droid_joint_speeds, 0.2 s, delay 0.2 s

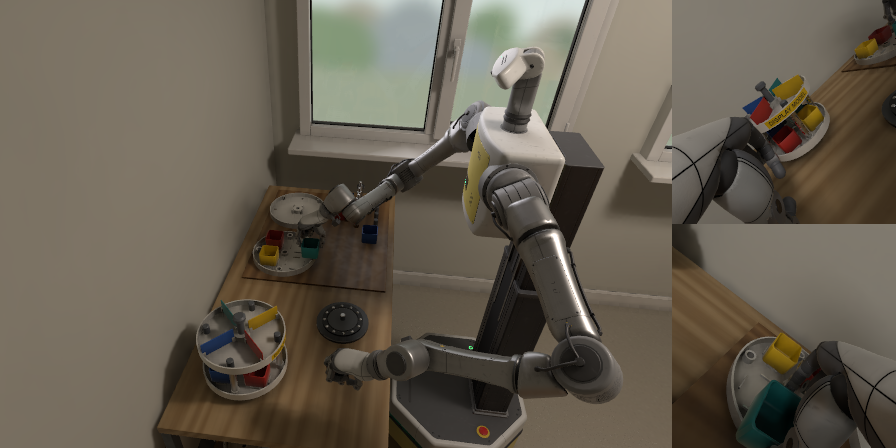R joints 30 27 -53 101 8 -77 63, 621 -105 95, -1 0 -100, 100 0 -1, 38, tips 12 12 134, 16 85 135, 7 49 68, -11 47 60. L joints -27 74 -13 121 26 -19 36, 440 476 151, 20 -5 -98, -94 27 -21, 12, tips 16 -31 122, 18 -72 124, 7 -47 80, -11 -43 71. Torso joints 807. Base. Camera 394 1145 1129, 9 -80 -59, -99 -12 2

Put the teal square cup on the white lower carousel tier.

[0.08, -0.13, -0.02, -0.38, 0.00, 0.23, -0.02, 0.78, 0.000, 0.000, 0.000, 0.000, 0.000, 0.000, 0.000, 0.000, 0.000, 0.000, 0.000, 0.000, -0.01, 0.00, 0.01, 0.01, -0.01, -0.01, 0.00, 0.89, 0.000, 0.000, 0.000, 0.000, 0.000, 0.000, 0.000, 0.000, 0.000, 0.000, 0.000, 0.000, 0.000, 0.000, 0.000, 0.00]
